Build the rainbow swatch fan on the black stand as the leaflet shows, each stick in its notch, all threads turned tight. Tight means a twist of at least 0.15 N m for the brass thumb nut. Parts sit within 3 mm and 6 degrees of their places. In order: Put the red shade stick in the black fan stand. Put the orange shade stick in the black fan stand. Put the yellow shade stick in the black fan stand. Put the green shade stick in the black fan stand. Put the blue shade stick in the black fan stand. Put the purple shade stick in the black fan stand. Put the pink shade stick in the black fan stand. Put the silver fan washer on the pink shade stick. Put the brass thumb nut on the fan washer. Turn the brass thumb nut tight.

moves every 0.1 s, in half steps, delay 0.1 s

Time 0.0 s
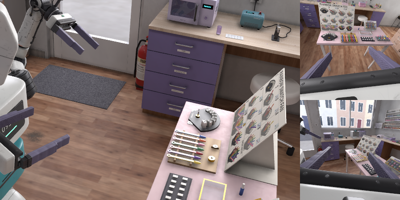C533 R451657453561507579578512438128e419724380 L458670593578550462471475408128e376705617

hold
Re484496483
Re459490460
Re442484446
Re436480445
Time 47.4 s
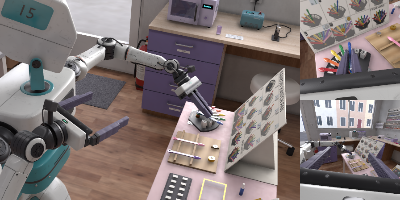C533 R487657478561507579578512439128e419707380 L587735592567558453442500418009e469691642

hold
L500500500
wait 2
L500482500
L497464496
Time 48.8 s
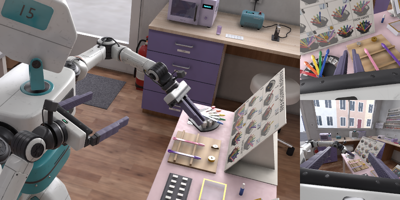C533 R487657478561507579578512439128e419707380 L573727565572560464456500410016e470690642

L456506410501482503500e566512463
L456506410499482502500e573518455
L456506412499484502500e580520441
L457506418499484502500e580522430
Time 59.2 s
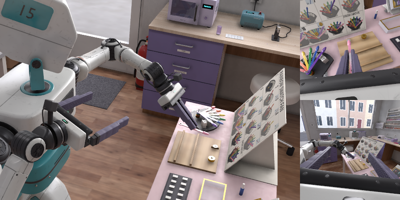C533 R487657478561507579578512439128e419707380 L566727559565567465453499412009e474690640

L519500538500534500500
L519502538500534500500
L519502538500536500500
L518500537503536499500
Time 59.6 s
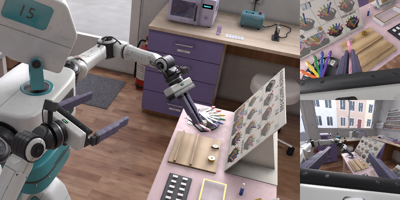C533 R487657478561507579578512439128e418707380 L571727568554567449432499427009e471690642

L518498537503536499500
L518500537500534500500
L517500539500534500500
L517500539501534498500
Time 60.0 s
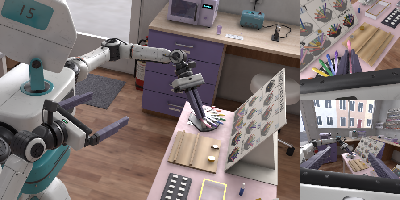C533 R487657478561507579578512439128e418707380 L575727576539567437415499447009e477691639

L516500536501532498500
L514502531501526498500
L510504525502520501500
L507508519502512501500
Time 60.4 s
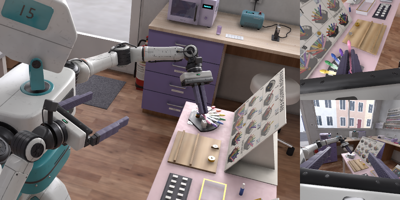C533 R487657478561507579578512439128e418707380 L578727584523567429405500469009e488693631

L504512511503506499500
L502510505
L500506500500500500500
L500502500
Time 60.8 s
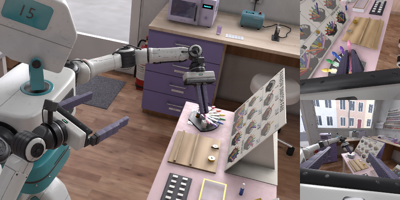C533 R487657478561507579578512439128e418707380 L579728587519567429403500475009e492693628

hold
hold
hold
L500506500
L501512498
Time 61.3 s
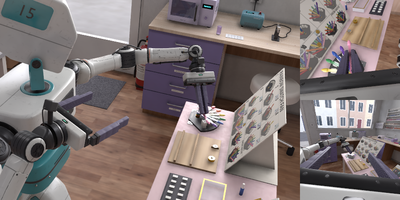C533 R487657478561507579578512439128e418707380 L579729586519567428403500475009e492693628

L501518498e499498502
L500520500
L500516500
L498514499500500500510
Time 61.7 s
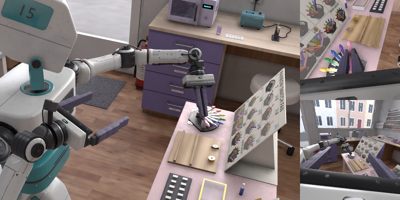C533 R487657478561507579578512439128e418707380 L579733586519567428403500475009e492693628

L500506500500500500507
hold
hold
hold
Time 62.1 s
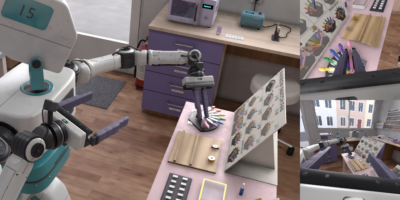C533 R487657478561507579578512439128e418707380 L579734586519567428403500475017e491694628

hold
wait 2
L500484500
L502466496500498500511
L505460485500488500500
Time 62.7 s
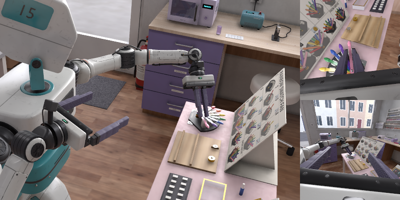C533 R487657478561507579578512439128e418707380 L579731586519567428403500474016e492693628

L507466472498478499500
L511482463497470496500
L514496458497466496500
L513504455496464498500
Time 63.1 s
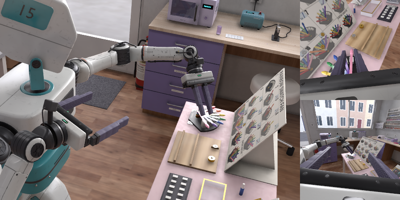C533 R487657478561507579578512439128e418707380 L581726580532566432409501458027e486692633

L513504455496464498500
L512504457497464496500
L512502457497464496500
L512502457496464498500
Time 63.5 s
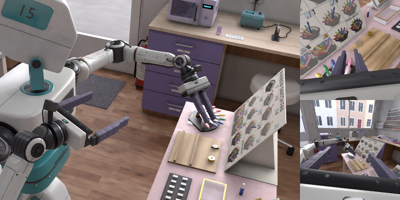C533 R487657478561507579578512439128e418707380 L584727570551564443424502435027e480691637

L512502457496464498500
L510504456496464498500
L510502456497462496500
L511502459497462496500
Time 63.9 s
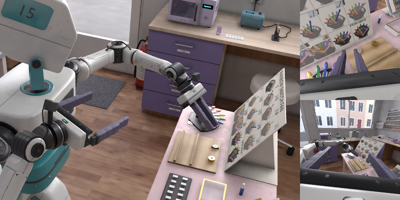C533 R487657478561507579578512439128e418707380 L586727560565562457444501417027e482691636

L512502461496462498500
L511504463496464498500e548502461
L510504465497466496500
L508516473497472496500
